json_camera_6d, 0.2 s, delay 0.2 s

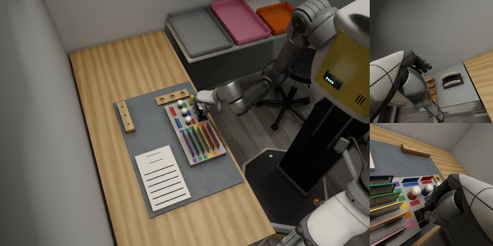R 74 -50 1324, -3 55 83, -87 -43 25, 12, tips 16 35 134, 25 59 134, 8 67 136, -11 46 60. L 232 226 574, 0 57 82, 81 -48 34, 104, tips 9 10 133, 25 -112 135, 7 -113 135, -11 -113 131. Base. Camera 1156, 0 -57 -82
{"right": {"position": [0.074, -0.050, 1.324], "rotation": [-0.500, 0.713, -0.492, -0.865, -0.433, 0.253], "gripper": 0.012, "thumb": [0.016, 0.035, 0.134], "index": [0.025, 0.059, 0.134], "middle": [0.008, 0.067, 0.136], "ring": [-0.011, 0.046, 0.060]}, "left": {"position": [0.232, 0.226, 0.574], "rotation": [-0.588, -0.667, 0.457, 0.809, -0.483, 0.335], "gripper": 0.104, "thumb": [0.009, 0.010, 0.133], "index": [0.025, -0.112, 0.135], "middle": [0.007, -0.113, 0.135], "ring": [-0.011, -0.113, 0.131]}, "base": [0.000, 0.000, 0.000]}

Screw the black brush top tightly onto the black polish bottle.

{"right": {"position": [0.074, -0.052, 1.322], "rotation": [-0.501, 0.713, -0.491, -0.865, -0.434, 0.253], "gripper": 0.024, "thumb": [0.015, 0.028, 0.134], "index": [0.025, 0.070, 0.135], "middle": [0.008, 0.074, 0.136], "ring": [-0.011, 0.045, 0.063]}, "left": {"position": [0.232, 0.225, 0.574], "rotation": [-0.588, -0.667, 0.457, 0.809, -0.483, 0.335], "gripper": 0.104, "thumb": [0.009, 0.010, 0.133], "index": [0.025, -0.112, 0.135], "middle": [0.007, -0.113, 0.135], "ring": [-0.011, -0.113, 0.131]}, "base": [0.000, 0.000, 0.000]}
